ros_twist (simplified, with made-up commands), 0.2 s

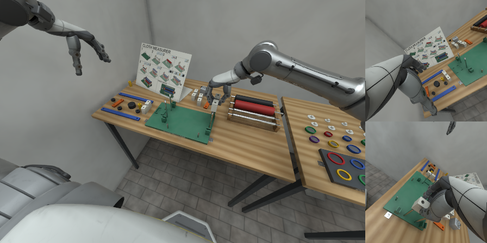R 600 50 190, 0 0 -100, -1 100 0, 18, tips 16 33 134, 26 67 135, 7 67 135, -11 66 131. L 456 505 343, 0 0 -100, -100 0 0, 104, tips 9 10 133, 25 -112 135, 7 -113 135, -11 -113 131. Base. Camera 129 30 544, 64 24 -73, 35 -94 0

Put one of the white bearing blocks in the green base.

right_twist: {linear: {x: 0.010, y: 0.006, z: -0.026}, angular: {x: -0.01, y: 0.01, z: 0.04}}
right_gripper: {position: 0.003}
right_thumb: {thumb_x: 0.000, thumb_y: 0.000, thumb_z: 0.000}
right_index: {index_x: 0.000, index_y: 0.000, index_z: 0.000}
right_middle: {middle_x: 0.000, middle_y: 0.000, middle_z: 0.000}
right_ring: {ring_x: 0.000, ring_y: 0.000, ring_z: 0.000}
left_twist: {linear: {x: 0.000, y: 0.000, z: 0.000}, angular: {x: 0.00, y: 0.00, z: 0.00}}
left_gripper: {position: 0.104}
left_thumb: {thumb_x: 0.000, thumb_y: 0.000, thumb_z: 0.000}
left_index: {index_x: 0.000, index_y: 0.000, index_z: 0.000}
left_middle: {middle_x: 0.000, middle_y: 0.000, middle_z: 0.000}
left_ring: {ring_x: 0.000, ring_y: 0.000, ring_z: 0.000}
cmd_vel: {linear: {x: 0.000, y: 0.000}, angular: {z: 0.00}}
